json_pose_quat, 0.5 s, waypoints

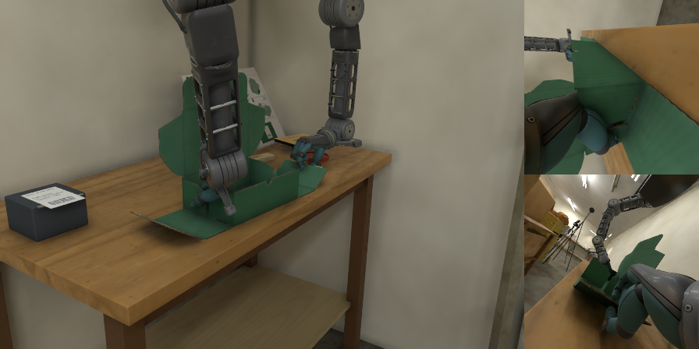R -14 -258 25, 8 61 -79, 11 78 61, 6, tips 18 31 107, 18 60 108, 6 43 74, -10 40 66. L 44 104 29, 80 7 -60, -2 100 9, 0, tips 15 -35 123, 20 -47 124, 2 -47 123, -12 -47 121. Base. Camera -665 870 419, 55 -78 -30, -82 -57 1
{"right": {"position": [-0.014, -0.258, 0.025], "rotation": [0.020, 0.067, 0.944, 0.323], "gripper": 0.006, "thumb": [0.018, 0.031, 0.107], "index": [0.018, 0.060, 0.108], "middle": [0.006, 0.043, 0.074], "ring": [-0.010, 0.040, 0.066]}, "left": {"position": [0.044, 0.104, 0.029], "rotation": [0.448, 0.012, 0.893, 0.044], "gripper": 0.000, "thumb": [0.015, -0.035, 0.123], "index": [0.020, -0.047, 0.124], "middle": [0.002, -0.047, 0.123], "ring": [-0.012, -0.047, 0.121]}, "base": [0.000, 0.000, 0.000]}

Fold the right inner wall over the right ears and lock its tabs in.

{"right": {"position": [-0.013, -0.253, 0.035], "rotation": [0.018, 0.063, 0.948, 0.311], "gripper": 0.001, "thumb": [0.018, 0.036, 0.107], "index": [0.020, 0.051, 0.108], "middle": [0.006, 0.044, 0.074], "ring": [-0.010, 0.040, 0.065]}, "left": {"position": [0.044, 0.107, 0.025], "rotation": [0.458, 0.013, 0.888, 0.044], "thumb": [0.019, -0.067, 0.107], "index": [0.018, -0.026, 0.112], "middle": [0.005, -0.039, 0.117], "ring": [-0.012, -0.044, 0.119]}}
